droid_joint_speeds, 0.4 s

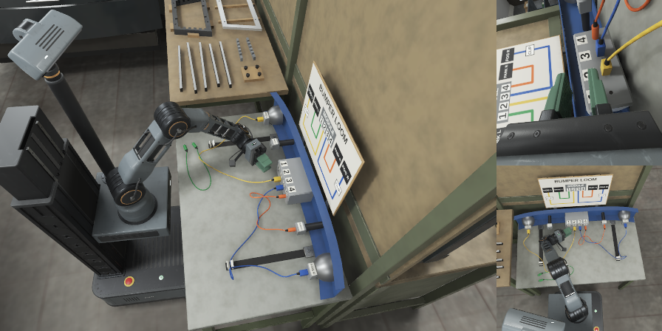R joints -26 39 98 -90 83 47, 590 46 97, 51 -86 -8, -4 7 -100, 25. Torso joints 278. Base. Camera 401 -647 1092, 10 57 -81, 99 -13 3

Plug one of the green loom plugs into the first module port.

[-0.15, -0.66, 0.36, 0.78, -0.61, -0.83, 0.74, 0.000, 0.000, 0.000, 0.000]
